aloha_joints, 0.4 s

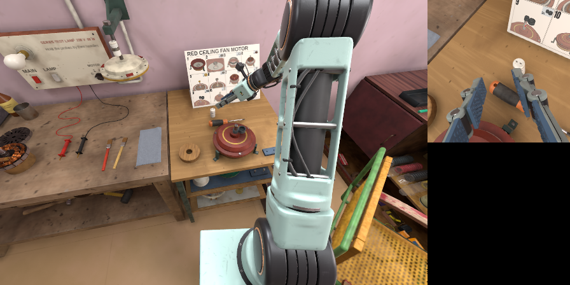R joints 4 36 -8 97 65 49 67, 642 67 163, 37 57 -74, 84 -54 0, 41. Torso joints 418. Base. Camera -4 132 669, 62 -2 -78, -4 -100 0
[0.078, 0.634, -0.137, 1.697, 1.129, 0.860, 1.169, 0.30, 0.418, 0.000, 0.000, 0.000]

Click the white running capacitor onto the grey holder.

[0.085, 0.784, -0.027, 1.708, 1.543, 0.621, 0.950, 0.30, 0.419, 0.000, 0.000, 0.000]
